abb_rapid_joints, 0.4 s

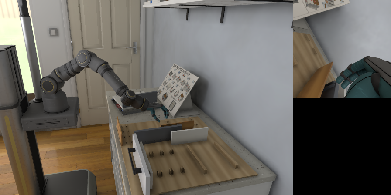R joints 17 49 -26 82 -65 -38 50, 624 -291 120, 43 -21 -88, 90 13 41, 29, tips 13 19 104, 18 60 105, 4 60 105. Torso joints 494. Base. Camera 303 -1212 627, 23 90 -37, 97 -24 2
MoveAbsJ [17.5,49.5,-25.8,81.9,-65.4,-37.8,49.6], vmax, fine, tool0;
g_MoveTo 28.6;
Set_thumb [12.6,18.5,104.5];
Set_index [17.9,59.6,105.4];
Set_middle [3.7,59.8,105.1];
Set_torso [494.4];
Set_base [0.0,0.0,0.0];

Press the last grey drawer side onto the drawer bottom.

MoveAbsJ [13.7,45.0,-22.8,85.4,-56.2,-13.2,59.7], vmax, fine, tool0;
g_MoveTo 27.7;
Set_thumb [12.5,19.0,104.5];
Set_index [17.9,59.2,105.4];
Set_middle [3.7,59.4,105.2];
Set_base [0.1,0.1,0.0];
